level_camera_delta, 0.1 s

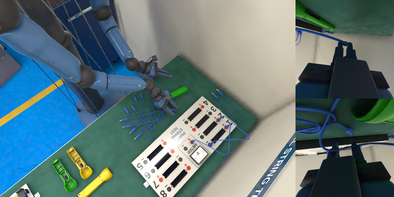R 140 969 395, 65 67 -36, 48 0 88, 34. L 104 932 610, 87 50 2, -2 0 100, 12. Base. Camera 1011, -1 90 44, 100 1 0

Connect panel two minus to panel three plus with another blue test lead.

R501496503502493509500 L500500500500500500488 B500500500
